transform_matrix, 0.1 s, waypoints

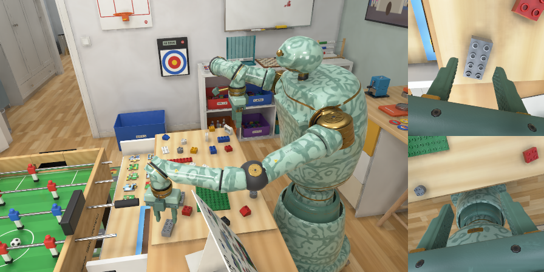R 374 -49 255, 0 0 -100, 2 -100 0, 64. L 687 269 64, 0 -1 -100, -96 28 0, 48. Base. Camera 603 981 780, -7 -87 -49, -99 11 -4
right matrix: 1.000 0.018 0.002 0.374 0.018 -1.000 0.000 -0.049 0.002 0.000 -1.000 0.255; gripper: 0.064
left matrix: -0.276 -0.961 -0.001 0.687 -0.961 0.276 -0.009 0.269 0.009 -0.002 -1.000 0.064; gripper: 0.048
base: 0.000 0.000 0.000

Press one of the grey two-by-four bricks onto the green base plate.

right matrix: 1.000 -0.001 0.003 0.413 -0.001 -1.000 -0.001 -0.123 0.003 0.001 -1.000 0.170
left matrix: -0.285 -0.959 -0.002 0.685 -0.959 0.285 -0.001 0.270 0.001 0.002 -1.000 0.033
base: 0.000 0.001 0.000
